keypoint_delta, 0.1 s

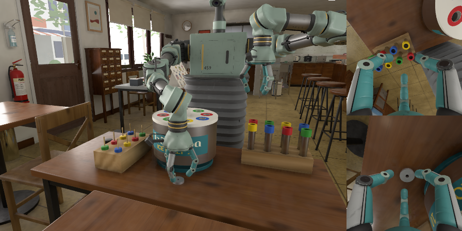R 12 372 674, 0 100 0, 43 0 90, 53, tips 0 -35 147, 30 18 147, -30 18 147. L 309 120 824, 0 100 0, -97 0 25, 56, tips 0 36 146, 31 -18 147, -31 -18 146. Base. Camera 1129, 0 25 97, 100 1 0

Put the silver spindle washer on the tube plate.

R499506503499499496503499504t500500500i501500500m499500500 L500500500496500501504500499t500500500i500500500m500500500 B500500500
